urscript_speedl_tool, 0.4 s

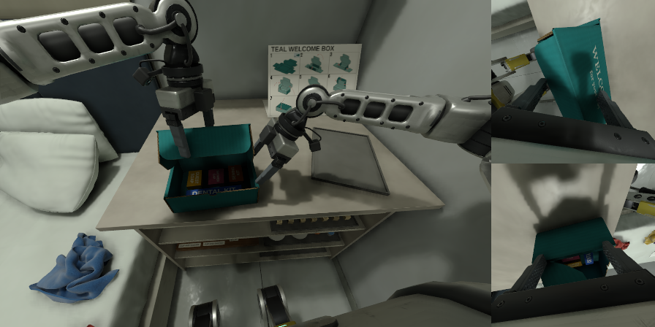R 33 331 317, -51 86 -7, 12 -1 -99, 100. L -109 235 304, 1 99 -14, 38 13 92, 90. Base. Head -11 46. Camera 415, 0 72 70, 100 0 0

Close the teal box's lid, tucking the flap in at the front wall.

speedl(in_tool([0.000, 0.000, 0.000, 0.00, 0.00, 0.00]), a=5) # right
rq_move(23) # right
speedl(in_tool([-0.015, -0.028, 0.105, -0.47, 0.28, -0.01]), a=5) # left
rq_move(47) # left
set_base([0.000, 0.000, 0.000])
set_head([0.00, 0.00])
